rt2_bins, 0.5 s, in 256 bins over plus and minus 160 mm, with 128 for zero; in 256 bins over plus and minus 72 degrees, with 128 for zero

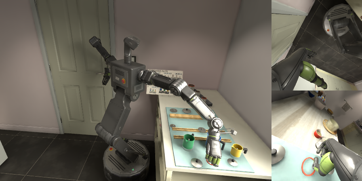R -72 -838 38, 1 1 -100, -85 -52 -1, 5, tips 17 33 106, 18 61 108, 6 43 74, -10 40 66, -22 40 59. L 24 378 162, -88 -37 -30, -21 -25 94, 96, tips 15 12 123, 21 -106 124, 4 -106 125, -13 -107 122, -28 -104 102. Base. Camera -851 -983 785, 64 64 -42, 72 -70 2

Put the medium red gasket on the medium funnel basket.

0 131 132 118 128 128 128 243 128 128 128 128 128 128 128 128 128 128 128 128 128 128 128 128 128 128 128 128 128 0 128 128 128 128 128 128 128 128 128 128 128 128 128 128 128 128 128 128
